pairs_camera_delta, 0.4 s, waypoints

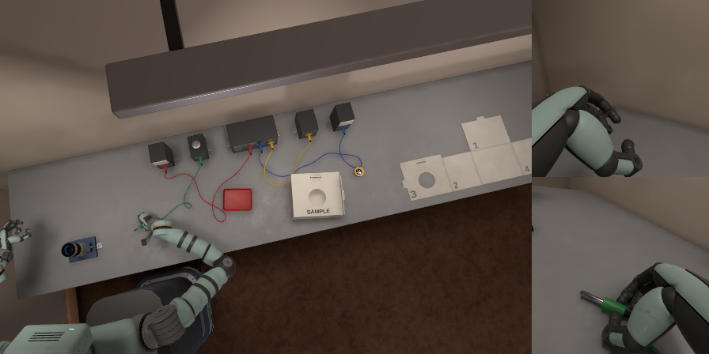R -544 212 1495, -41 43 81, -55 -82 16, 4, tips 14 26 90, 15 49 92, 6 37 62. L -907 185 1279, 53 -45 72, 73 67 -13, 16, tips 14 -20 90, 14 -59 92, 6 -36 62. Base. Camera 1510, 0 -19 -98

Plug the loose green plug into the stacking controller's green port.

R: position x=+0 y=-5 z=-26 rotation rx=+0.1 ry=+0.5 rz=+3.5 grip=-4 thumb thumb_x=+4 thumb_y=+26 thumb_z=-18 index index_x=+5 index_y=-24 index_z=-19 middle middle_x=+0 middle_y=+0 middle_z=-4 | L: position x=+0 y=+0 z=+0 rotation rx=+0.1 ry=+0.0 rz=+0.0 grip=+1 thumb thumb_x=+0 thumb_y=+0 thumb_z=+0 index index_x=+0 index_y=-1 index_z=-1 middle middle_x=+0 middle_y=+0 middle_z=+0
